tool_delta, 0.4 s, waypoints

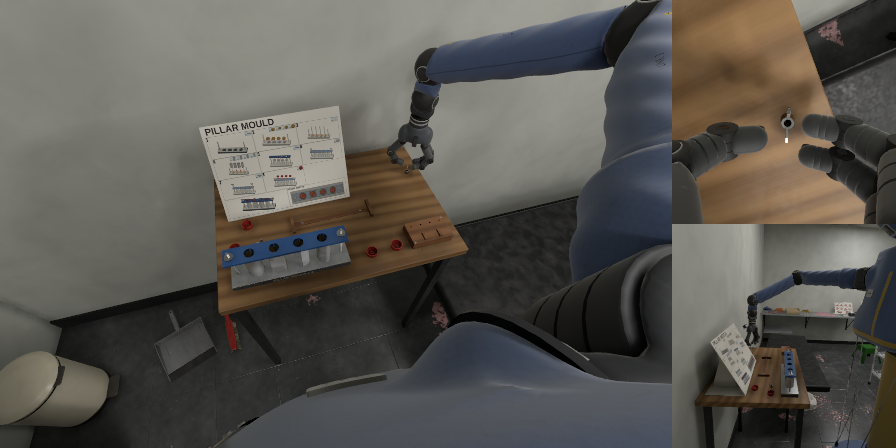R 261 742 814, 0 100 1, 98 0 -21, 28, tips 0 -26 159, 15 25 160, -15 24 160. Head -22 53. Camera 781, 0 81 59, 100 0 0

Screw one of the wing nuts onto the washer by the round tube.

R501503539500500501501t500500500i500500500m500500500
